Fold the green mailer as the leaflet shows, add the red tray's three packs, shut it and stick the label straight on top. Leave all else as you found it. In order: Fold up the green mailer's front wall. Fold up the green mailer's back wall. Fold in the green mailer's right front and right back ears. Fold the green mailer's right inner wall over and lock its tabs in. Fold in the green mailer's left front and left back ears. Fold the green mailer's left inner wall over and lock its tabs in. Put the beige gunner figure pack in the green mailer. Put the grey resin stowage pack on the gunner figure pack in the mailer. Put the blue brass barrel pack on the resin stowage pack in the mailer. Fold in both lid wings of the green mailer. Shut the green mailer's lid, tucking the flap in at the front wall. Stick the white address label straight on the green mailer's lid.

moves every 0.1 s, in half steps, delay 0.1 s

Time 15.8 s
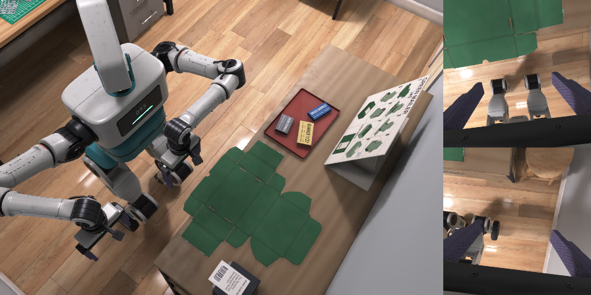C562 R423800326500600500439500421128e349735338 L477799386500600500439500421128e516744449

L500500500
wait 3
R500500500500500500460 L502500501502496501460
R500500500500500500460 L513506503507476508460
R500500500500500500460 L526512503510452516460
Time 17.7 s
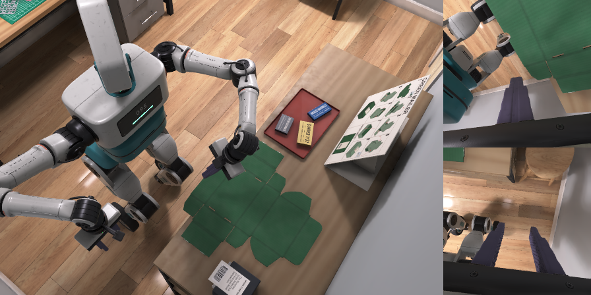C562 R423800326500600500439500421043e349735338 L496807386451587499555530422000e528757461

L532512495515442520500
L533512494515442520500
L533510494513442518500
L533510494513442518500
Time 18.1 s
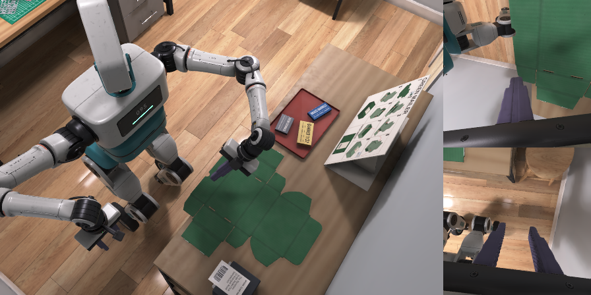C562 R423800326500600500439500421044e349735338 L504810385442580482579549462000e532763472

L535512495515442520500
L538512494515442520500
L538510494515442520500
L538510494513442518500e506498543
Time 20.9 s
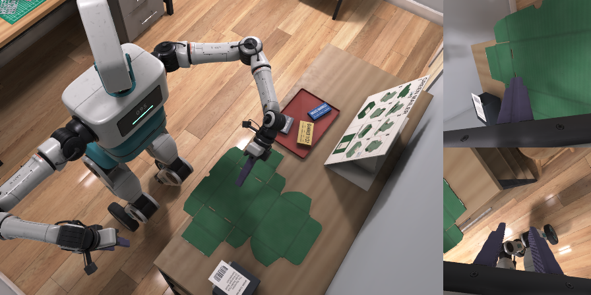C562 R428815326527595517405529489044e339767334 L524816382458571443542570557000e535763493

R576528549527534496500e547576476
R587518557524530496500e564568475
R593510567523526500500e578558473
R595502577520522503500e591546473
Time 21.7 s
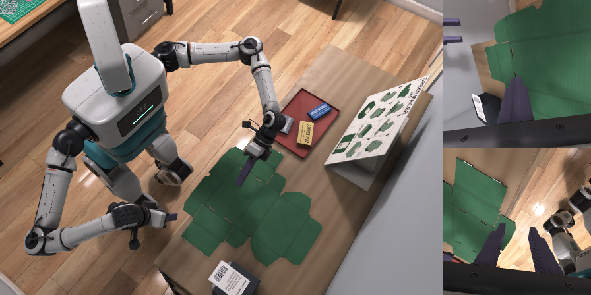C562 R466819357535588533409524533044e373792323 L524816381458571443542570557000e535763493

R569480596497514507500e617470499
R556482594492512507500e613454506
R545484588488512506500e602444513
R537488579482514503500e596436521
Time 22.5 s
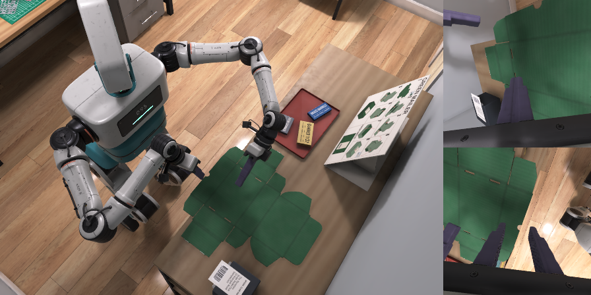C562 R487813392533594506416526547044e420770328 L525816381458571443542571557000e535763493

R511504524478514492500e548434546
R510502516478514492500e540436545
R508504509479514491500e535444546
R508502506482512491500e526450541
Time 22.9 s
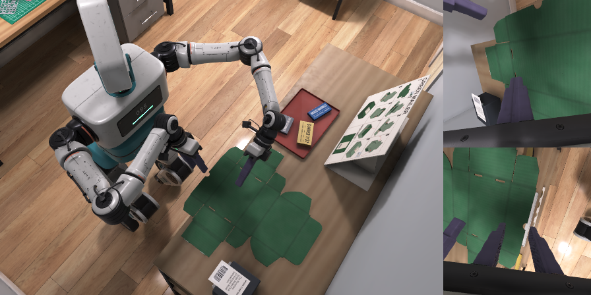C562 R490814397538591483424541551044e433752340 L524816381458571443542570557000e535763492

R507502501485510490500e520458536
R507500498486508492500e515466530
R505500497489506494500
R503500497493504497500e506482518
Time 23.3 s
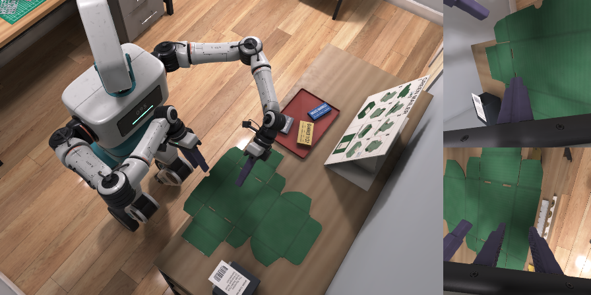C562 R491815397542586472430550551044e436745346 L524816381458571443542570557000e535763493

R501500498495502496500
R500500500
hold
hold
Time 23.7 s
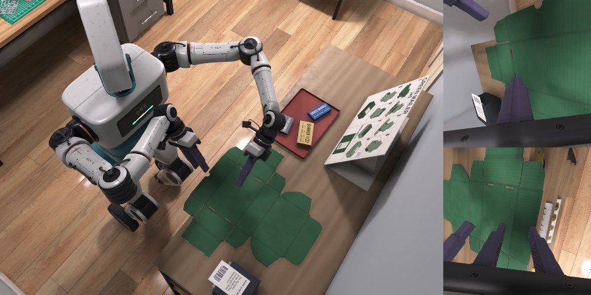C562 R491815397543585468432553550044e437743349 L524816381458571443542570557000e535763493

R500532500 L501538498
R499564502 L503574500
R499578502502500501500 L503586500499500502500
R499576502 L503576500
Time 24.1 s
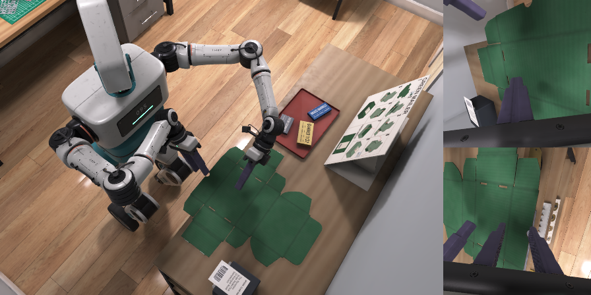C562 R492824397543585468432553550044e439746349 L525826381458571443542571557000e535767492

R501574498 L501562498
R505570497 L500544500
R505542497 L500524500
R501514498
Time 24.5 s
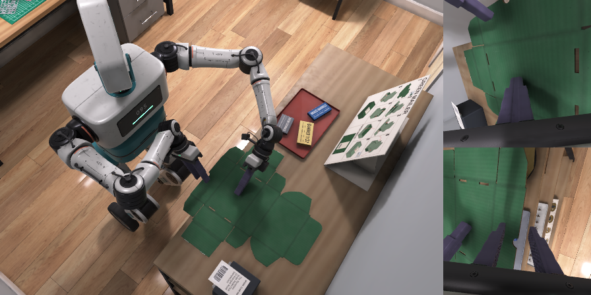C562 R492839396542585469432553551044e443756350 L525837381457570442542572556000e536774491

R501502498
hold
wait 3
R503500497
hold
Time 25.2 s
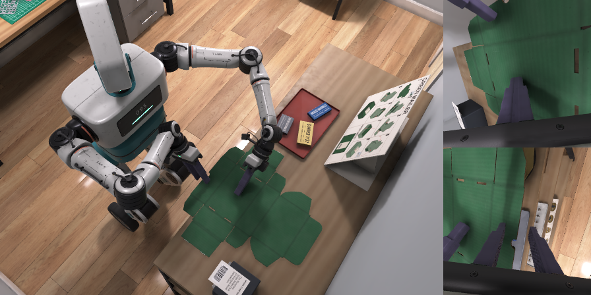C562 R492840396542585469432553551044e443756349 L525837381457570442542572556000e536774491

hold
hold
R510502490
R520504485e497496497
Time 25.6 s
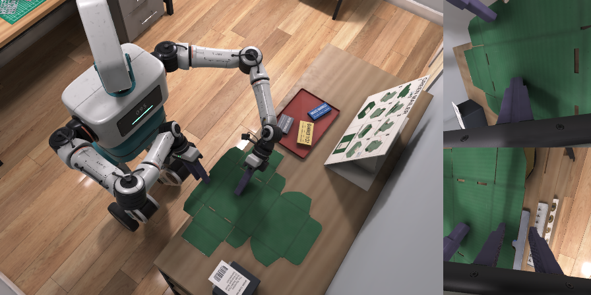C562 R493840395542585469432553551044e443757349 L525837381457570442542572556000e536774491

R522506482
R522500482
R521472484502500501500
R523442485503500505500
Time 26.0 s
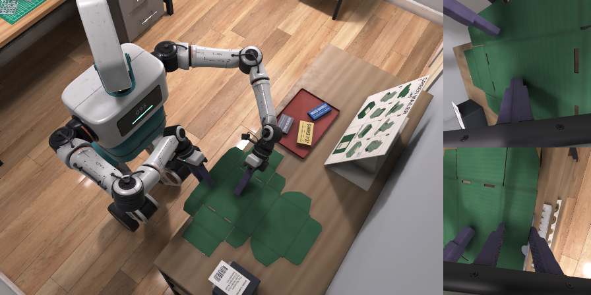C562 R497839392542585469431552551044e442756348 L525837381457570442542572556000e536774491

R533432478508500509500
R542440470512500514500
R550458463518502525500
R555480460525502536500
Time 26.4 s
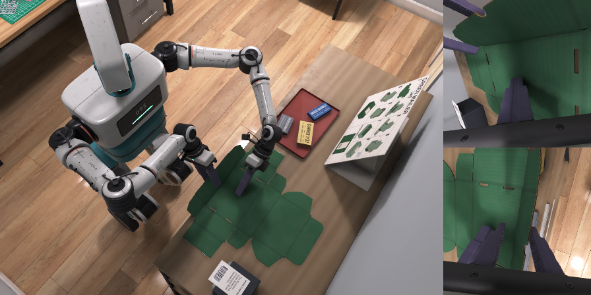C562 R503827387532591476426540554045e437751345 L526837381458570442542572556000e536774491

R554500461528500535500
R542514470525500530500
R499530502518500525500
R456538532515500520500
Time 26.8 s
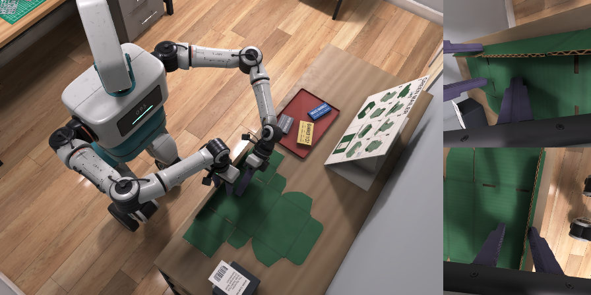C562 R512827381507600495420509559044e441756347 L526837381458570442542572556000e536774491

R460526527508500512500
R485508509
R499502502
hold
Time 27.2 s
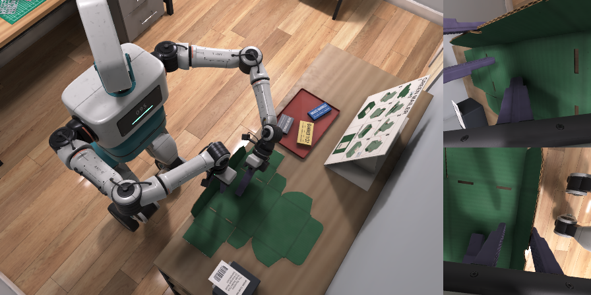C562 R505831386499600500420499559044e442760346 L526837381458570442542572556000e536774491

hold
hold
R502502501
hold
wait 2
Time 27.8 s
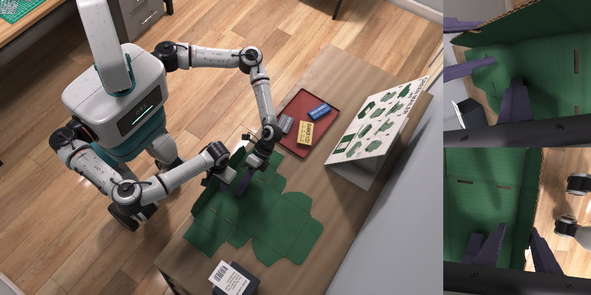C562 R505831386500600500420499559044e442760347 L526837381458570442542572556000e536774491

R500502500500500500460 L511486519502502501540
R500502500500500500460 L529462534499502504540
R500500500500500500460 L556452545495500506540
R500500500500500500464 L570462556492500507540
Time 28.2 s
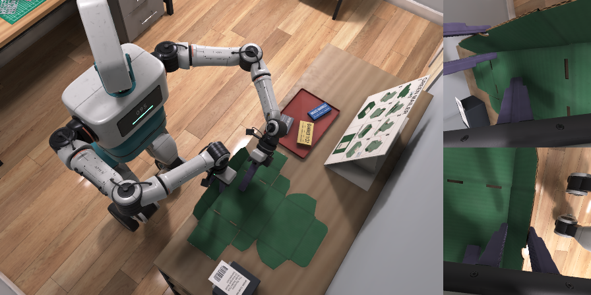C562 R505832386500600500419499559025e442760346 L530832385457568441541573555003e536773494

L576468561488500508540
L576472561488500508521
L572472563490500510500
R489510504503500505500 L561468565489500514500e499504514
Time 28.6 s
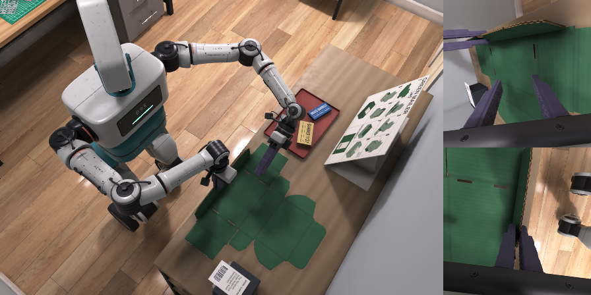C562 R507830385502600499420503560005e441759346 L547825399453561436536580549057e535775502

R487486503512500502500e485500483 L538462571484500526500e499508520
R483460505520500498500e471492469 L515454577481500536500
R472448516519502492500e460484463 L498448583479500542500
R452458531513502493500 L493450579480502543500
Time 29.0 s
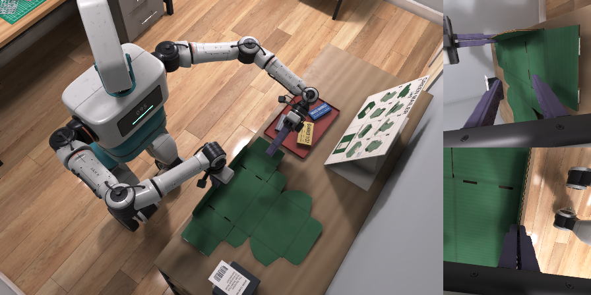C562 R504824386504600507420499560003e438758343 L554816415442540429517591538057e534777507

R442464540511502493500 L494470549487502528500
R436468544511504496500 L496490515
R434470544511504496500
R432470546509502495500
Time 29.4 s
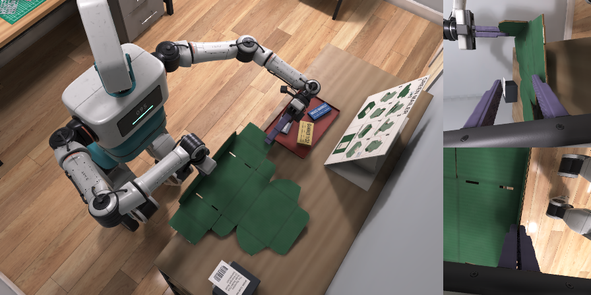C562 R491816395510598515421499562002e429755336 L553810424436525427502595531057e532781512

R434472547509502495500 L501502498500500500500
R439472544509502495500 L497504495
R463484524507500498500 L477512468500504503500
R488496508 L456520439500510503500
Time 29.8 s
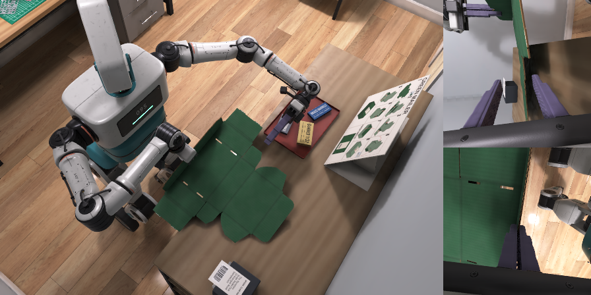C562 R477810404516597519422500563002e422752332 L552811423436524427502595530057e533781511

L447524429500514503500
L446524436502514504500
R500500500 L447522442501514506500
L447520442499514504500
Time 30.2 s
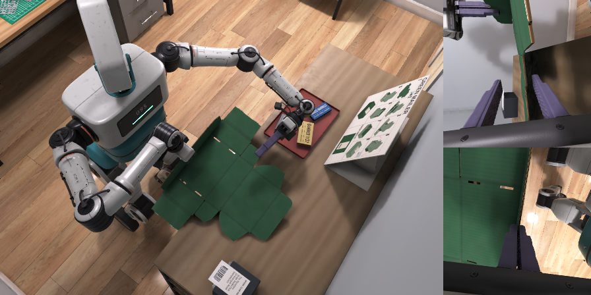C562 R477810405515597520422499563002e421752332 L540816408428523435502595531057e534784503

L447518442499514504500
L449518449501514506500
L470510471
L492504491500502500500
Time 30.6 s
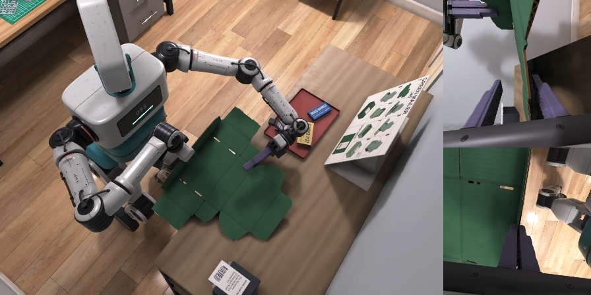C562 R477810405515597520422499563002e421752332 L529820397420519443501595531057e534788491

hold
L500500500
R500500500503500500500
hold
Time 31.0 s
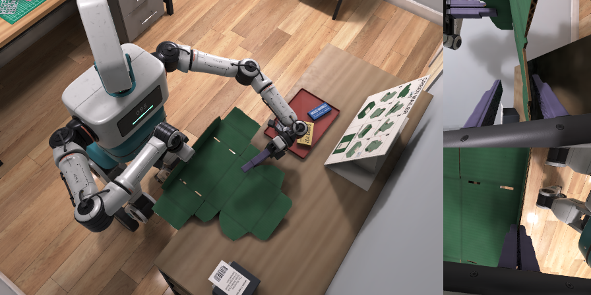C562 R477810405515597520422499563002e421752332 L529820396420520443502595530057e534789489

L500500500500500500460
L500500500500500500460
L500500500500500500460
L500500500500500500460
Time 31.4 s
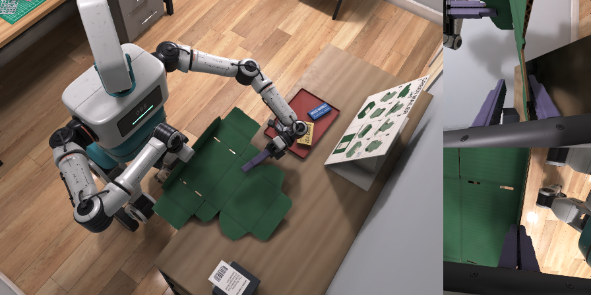C562 R477810405515597521422499563002e421752332 L529820396420520443502595531032e534789489

L500500500500500500479
hold
hold
hold
hold
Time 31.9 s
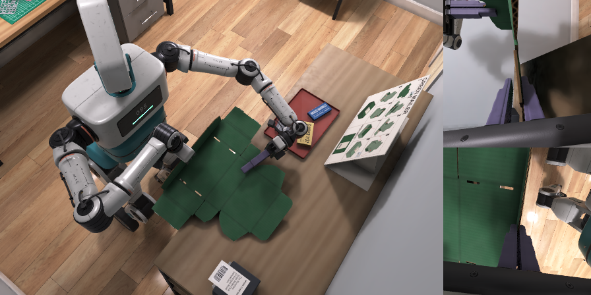C562 R477810405515597521422499563002e421752331 L529820397420520443502595531010e534789489

L500498500
R501502498499500502500 L503494497493502492500
R505506494 L505490491478508477500
R508508491497498503500 L506488487469512465500e502482488
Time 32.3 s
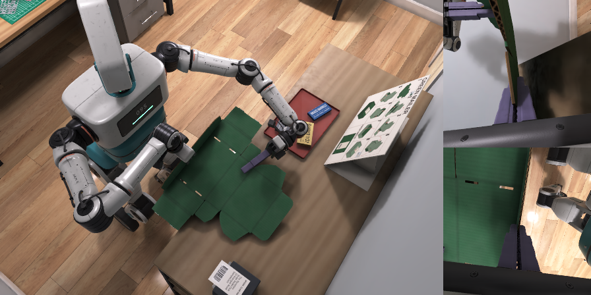C562 R477810405516597521422499563002e421752331 L529819396421521443507596526003e534788489

R508508491497498503500 L504486488466512462500
R512514489495498503500 L506492487463512460500
R521522481493498505500 L512500482459510459500
R528526471492498507500 L517508475459510459500
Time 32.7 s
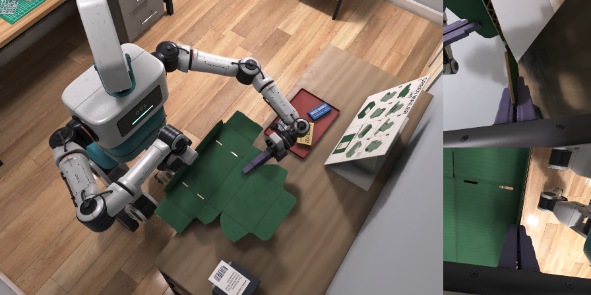C562 R480813402513597518422499562002e422753332 L531817393423528443535594498003e534786488

R534528464492498507500 L522510469459508459500
R537530460491498505500e517502511 L525512469457508458500
R538534459488498506500 L524516470455506456500
R539536462488498506500 L524522473454506458500
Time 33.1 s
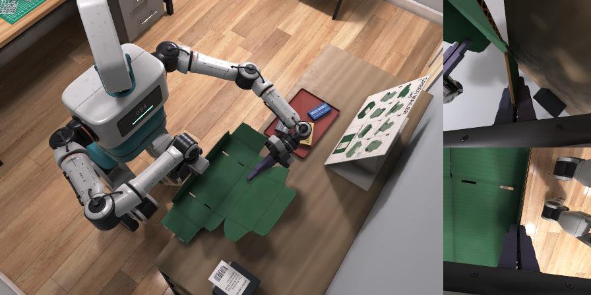C562 R487820394508599513420499561002e426755334 L535819386428531438560573467003e534787483

R539536462488498508500 L523524475454504458500
R540532460489498507500 L520524475455504456500
R537526460491500505500 L520520475458502456500
R531524468492500504500 L511520483460502457500e497516513
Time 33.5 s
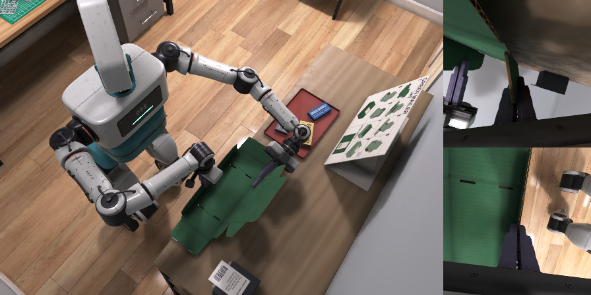C562 R496827385502600505420498559002e432758338 L540824381435528429576537446003e532792482

R519524482492500504500 L499522494460500457500
R511518493493500502500 L495518503471500466500
L497510503488500483500
hold
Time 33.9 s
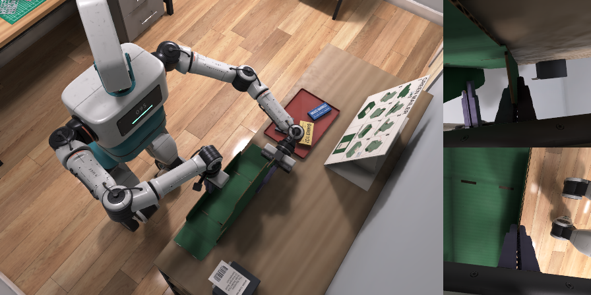C562 R499830382499600501420499559003e436759341 L540827380442526423580502441003e531797487

hold
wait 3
L503502497
hold
hold
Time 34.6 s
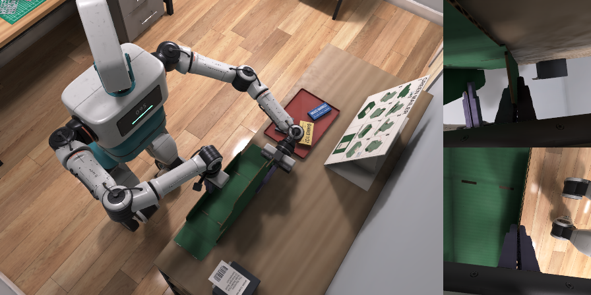C562 R499830382499600501420499560002e436759341 L541827380442526423580501440003e531797488

hold
R501516498498500499540
R501516498498500499540
R501516498498500499540
R501516498498500499540
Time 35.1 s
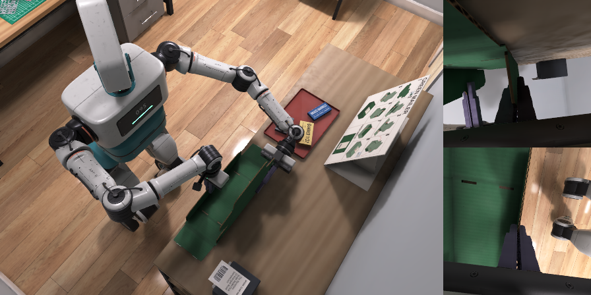C562 R499830382500600501420499560003e436759341 L541827380442526423580501440003e531797488

R501514498500500500540
R502500501500500500540
R500498500498500499540
R500500500498500499540
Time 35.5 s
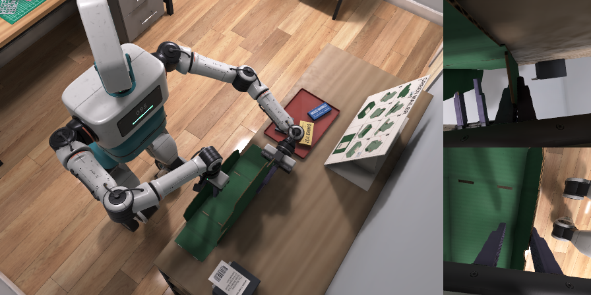C562 R499832382499600500420499560043e436760341 L541828380442526422580501441003e531797488

R500500500500500500540
R500500500500500500540
R500500500500500500540
R500500500500500500540
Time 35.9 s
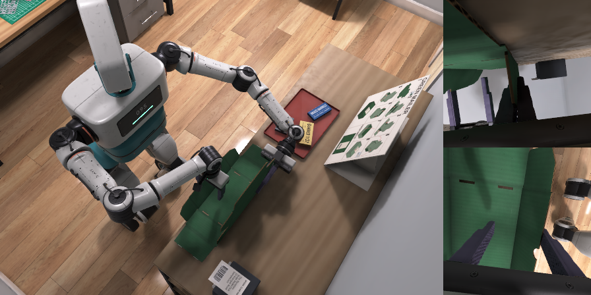C562 R499832382500600500420500559090e436760341 L541828380442526423580501441003e531797488

R500500500500500500527
hold
hold
hold
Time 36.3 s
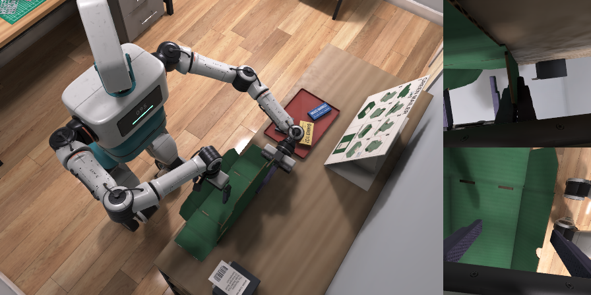C562 R499832382500600500420500559128e436760341 L541828380442526423580501440003e531797488

R488498483506506492500
R468498451515518478500
R450500429524526473500 L498500499
R444506426531526474500
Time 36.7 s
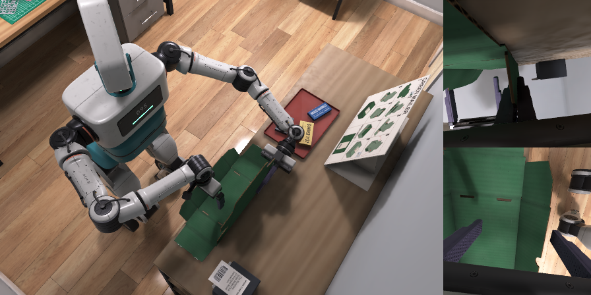C562 R495831375511599507425504566128e427760334 L541828380442526423580501440003e531797488

R445510428536524478500
R447512426536524480500
R459508426531520484500
R485500429526516487500
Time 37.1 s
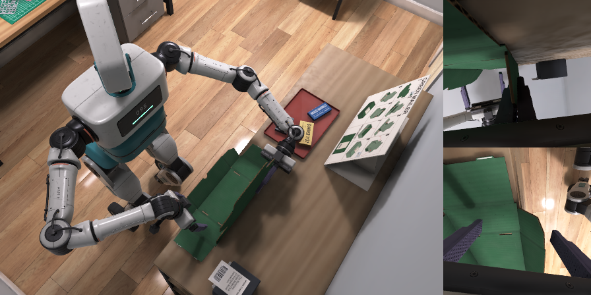C562 R482833357532590530440495580128e387772319 L541828380442526423580501440003e531797488

R517494437516510493500
R544496445507504498500e526498500
R559500452
R562502455
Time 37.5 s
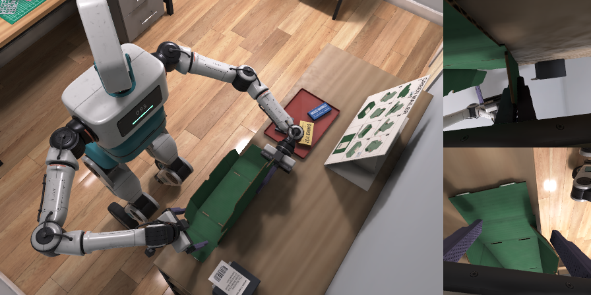C562 R488833346537586536443490582128e386773319 L541828379443526422581501441003e531797488

R551502472495494496500
R533494501489480488500
R519490521484468485500
R517488527483466486500
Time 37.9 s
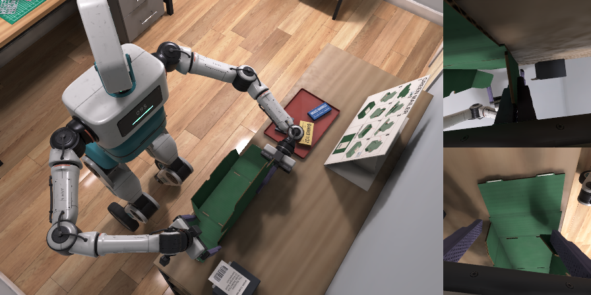C562 R497832342537586535434497575128e397774320 L541828380443526422581501441003e531797488

R514492521488474490500
hold
R500500503500498497500
hold
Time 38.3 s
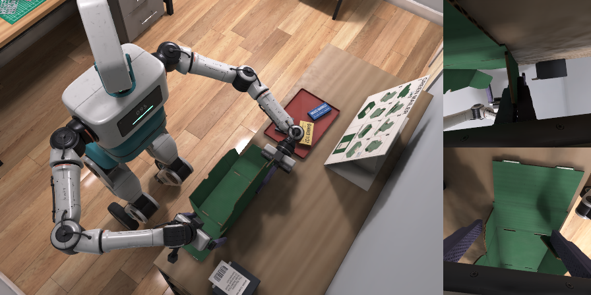C562 R499831346537586535423507564128e399774321 L541828380442526423580501440003e531797488

R500500500
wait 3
L497500500
hold
hold
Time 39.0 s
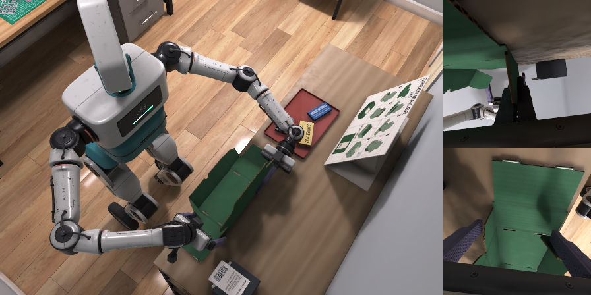C562 R499831346537586535424507564128e399774321 L541828380442526423580501441003e531797488

hold
R494498513495498496472
R491498527493498492500
R503498538495498493500
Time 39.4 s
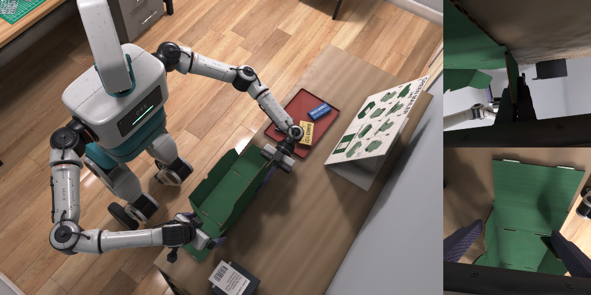C562 R499830347538586534423509563128e398774321 L540828380442526423580501440003e531797488

R519500543497498497500
R531500554
R540500558501498498500
R546500555
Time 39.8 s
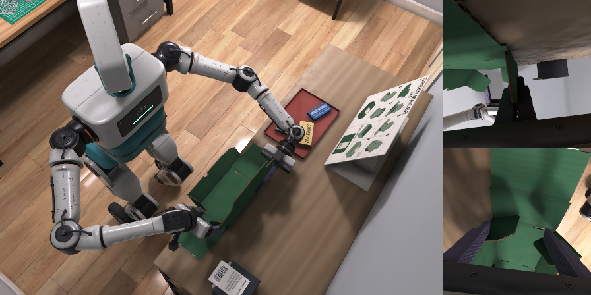C562 R502830356540587531424513563099e403773322 L541828381442526423580502440003e531797488

R545498552
R521500535
R497498526e504492501
R490500512
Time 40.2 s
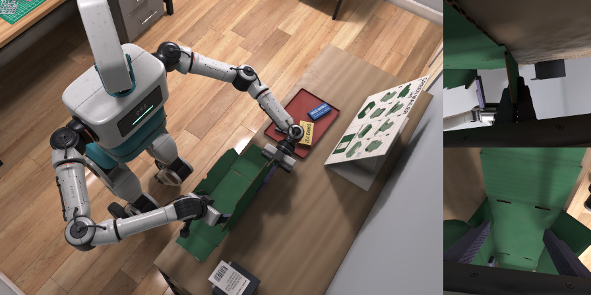C562 R509830364540586531423513563100e409773323 L541828380443526422581501441003e531797489

hold
hold
hold
hold
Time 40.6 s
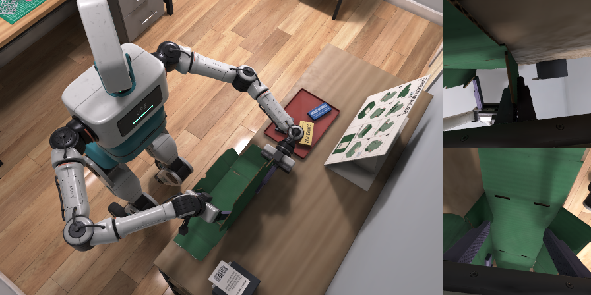C562 R508830366541586532423513562100e408772323 L540828380442526423580501440003e531797488

hold
hold
hold
R498500499
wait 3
R478498464506498499510
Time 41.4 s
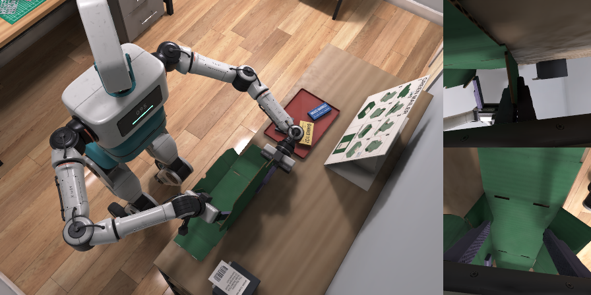C562 R507830366540586532423513562100e408772323 L540828380442526423580501440003e531797488

R452498428513498500500
R439498413516498500500
R441500417514498498500
R439498425512496502500 L502498501497500500500
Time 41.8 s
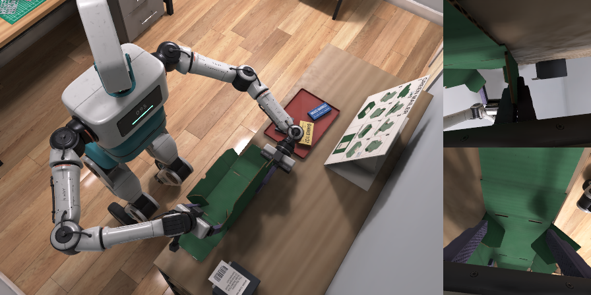C562 R499830354540583539422509562110e397775320 L540828380442526423580501441003e531797488

R434494429509496502500 L503496503493500502500
R433492430509498502500 L505494504491500505500
R433492433509498502500 L502496504492500507500
R436492436509498502500e462492500 L500496503493500505500
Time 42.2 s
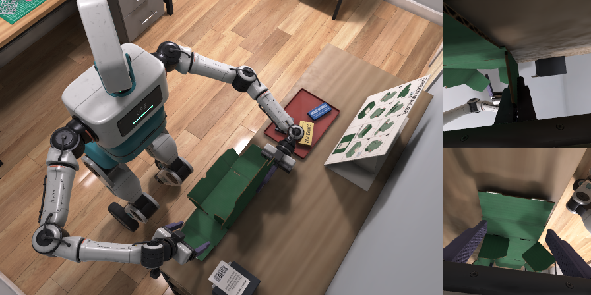C562 R484829338539580546421504561110e384777319 L541827380442522422580501441003e531798488

R441498442506498502500 L502494504492500504500
R462526461502500504500 L503494503491500505500
R487548487498500506500 L503494503491500505500
R515526520500500500500
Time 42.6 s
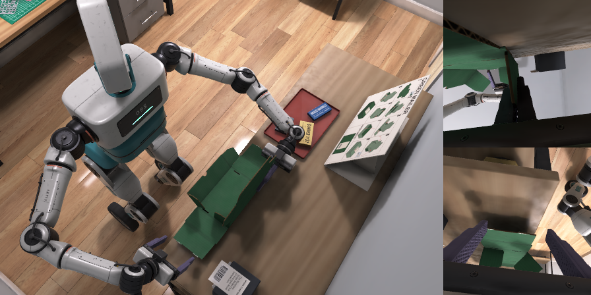C562 R472830326538578550420500560110e377777320 L541826381441516421580501441003e530800488

R533484542504500495500
R526454541508500493500 L498504499500502497500
R515442530508502493500 L497508497503502497500
R506442538506504492500 L495506496505500497500
